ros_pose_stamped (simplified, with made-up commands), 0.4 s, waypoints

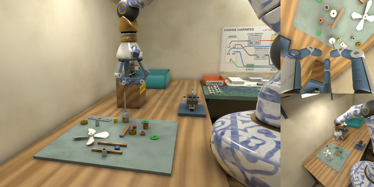R 521 -93 147, 0 -1 -100, 99 17 0, 23, tips 0 -24 132, 15 8 133, -15 8 133. Base. Camera 211 558 290, 37 -90 -24, -92 -38 -1
pose: {position: {x: 0.5212, y: -0.0934, z: 0.1471}, orientation: {x: 0.644, y: 0.765, z: -0.003, w: 0.002}}
gripper: {position: 0.0231}
thumb: {thumb_x: 0.0000, thumb_y: -0.0242, thumb_z: 0.1325}
index: {index_x: 0.0151, index_y: 0.0084, index_z: 0.1329}
middle: {middle_x: -0.0150, middle_y: 0.0084, middle_z: 0.1326}
base: {forward: 0.0000, left: 0.0000, turn_left: 0.000}

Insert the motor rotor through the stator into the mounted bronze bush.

pose: {position: {x: 0.5319, y: -0.0780, z: 0.1368}, orientation: {x: 0.644, y: 0.765, z: 0.001, w: 0.004}}
gripper: {position: 0.0160}
thumb: {thumb_x: 0.0000, thumb_y: -0.0176, thumb_z: 0.1327}
index: {index_x: 0.0141, index_y: 0.0081, index_z: 0.1329}
middle: {middle_x: -0.0143, middle_y: 0.0080, middle_z: 0.1327}
base: {forward: 0.0000, left: 0.0004, turn_left: 0.000}
